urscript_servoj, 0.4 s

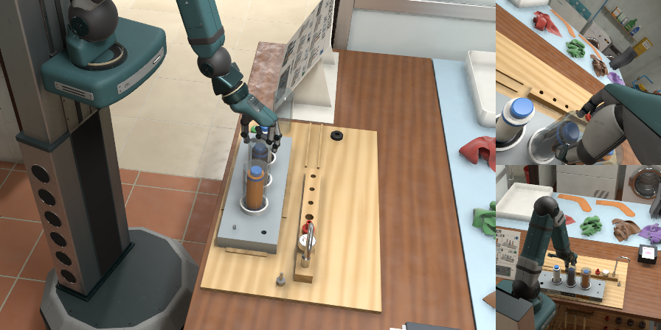R joints -2 25 138 -20 0, 490 27 177, 0 0 -100, 100 2 0, 38, tips 18 11 125, 13 84 126, 6 44 70. Torso joints 776. Base. Camera 923 -1009 1096, -31 68 -66, 90 43 3
servoj([-0.0267, 0.4303, 2.4115, -0.3498, 0.0035])
rq_move(154)
set_thumb([0.018, 0.011, 0.125])
set_index([0.013, 0.084, 0.126])
set_middle([0.006, 0.044, 0.070])
set_torso([0.776])
set_base([0.000, 0.000, 0.0000])

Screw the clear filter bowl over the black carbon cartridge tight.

servoj([-0.0250, 0.4316, 2.4107, -0.3484, 0.0028])
rq_move(182)
set_thumb([-0.010, 0.019, 0.124])
set_index([0.040, 0.076, 0.126])
set_middle([0.006, 0.044, 0.069])
set_base([0.000, 0.000, 0.0001])
